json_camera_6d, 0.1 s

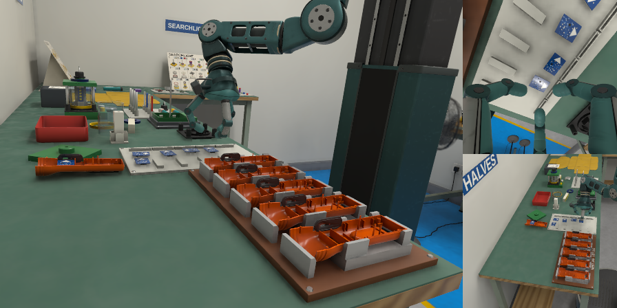R -47 -49 826, -16 94 30, -45 -34 83, 46, tips 0 -31 137, 27 16 137, -27 16 137. Base. Camera 225, 8 -96 -27
{"arm": {"position": [-0.047, -0.049, 0.826], "rotation": [-0.881, 0.004, -0.473, -0.446, -0.343, 0.827], "gripper": 0.046, "thumb": [0.000, -0.031, 0.137], "index": [0.027, 0.016, 0.137], "middle": [-0.027, 0.016, 0.137]}, "base": [0.000, 0.000, 0.000]}

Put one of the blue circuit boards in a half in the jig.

{"arm": {"position": [-0.049, -0.032, 0.830], "rotation": [-0.887, 0.034, -0.460, -0.447, -0.312, 0.838], "gripper": 0.042, "thumb": [0.000, -0.030, 0.136], "index": [0.024, 0.014, 0.135], "middle": [-0.023, 0.014, 0.135]}, "base": [0.000, 0.000, 0.000]}
